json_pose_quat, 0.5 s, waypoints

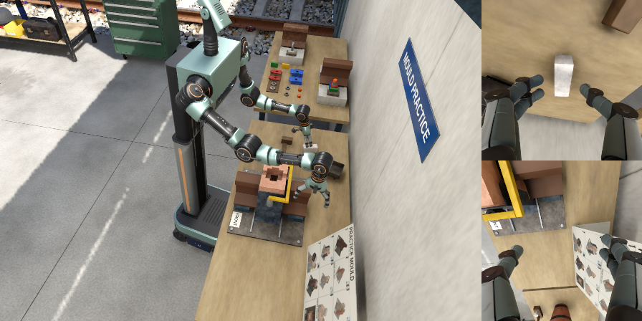R 666 -276 308, -1 0 -100, 99 14 -1, 117, tips 0 -68 145, 12 66 147, -12 66 146. L 525 328 80, 24 13 -96, -46 89 1, 53, tips 0 36 145, 12 -35 146, -12 -34 146. Base. Camera 697 -1200 1469, -25 64 -73, 92 39 2
{"right": {"position": [0.666, -0.276, 0.308], "rotation": [0.004, -0.657, -0.754, 0.002], "gripper": 0.117, "thumb": [0.000, -0.068, 0.145], "index": [0.012, 0.066, 0.147], "middle": [-0.012, 0.066, 0.146]}, "left": {"position": [0.525, 0.328, 0.080], "rotation": [0.136, -0.232, 0.962, 0.036], "gripper": 0.053, "thumb": [0.000, 0.036, 0.145], "index": [0.012, -0.035, 0.146], "middle": [-0.012, -0.034, 0.146]}, "base": [0.000, 0.000, 0.000]}

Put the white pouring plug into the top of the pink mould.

{"right": {"position": [0.663, -0.280, 0.309], "rotation": [0.004, -0.657, -0.754, 0.001]}, "left": {"position": [0.523, 0.325, 0.083], "rotation": [0.137, -0.232, 0.962, 0.037], "gripper": 0.054, "middle": [-0.012, -0.035, 0.146]}, "base": [0.006, 0.009, -0.009]}
